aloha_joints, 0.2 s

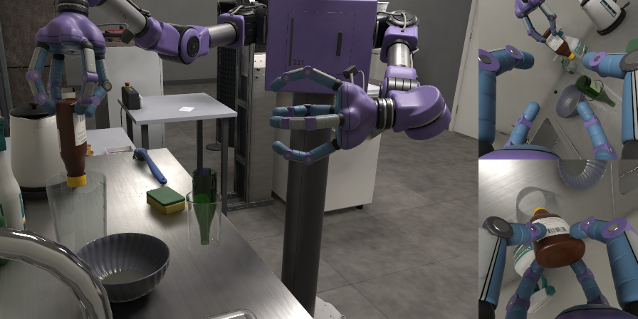R joints 80 21 39 58 -126 65, 823 -499 297, 35 5 -94, 76 -59 25, 56, tips 0 -36 179, 36 0 178, -1 39 178, -38 0 179. L joints 62 -7 40 -131 102 155, 784 -88 291, 3 -100 -8, -99 -2 -10, 96, tips 0 58 179, 58 0 179, 0 -58 179, -58 0 179. Camera 1672 -57 522, -93 -12 -34, -13 99 2
[1.076, -0.115, 0.706, -2.280, 1.774, 2.712, 0.49, 0.000, 0.058, 0.179, 0.058, 0.000, 0.179, 0.000, -0.058, 0.179, -0.058, 0.000, 0.179, 1.396, 0.371, 0.683, 1.015, -2.201, 1.135, 0.28, 0.000, -0.036, 0.179, 0.036, 0.000, 0.178, -0.001, 0.039, 0.178, -0.038, 0.000, 0.179]

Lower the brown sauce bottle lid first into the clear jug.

[1.075, -0.115, 0.709, -2.281, 1.775, 2.713, 0.49, 0.000, 0.058, 0.179, 0.058, 0.000, 0.179, 0.000, -0.059, 0.179, -0.058, 0.000, 0.179, 1.391, 0.359, 0.620, 0.952, -2.135, 1.105, 0.21, 0.000, -0.022, 0.173, 0.020, 0.004, 0.171, 0.002, 0.020, 0.170, -0.017, -0.004, 0.169]
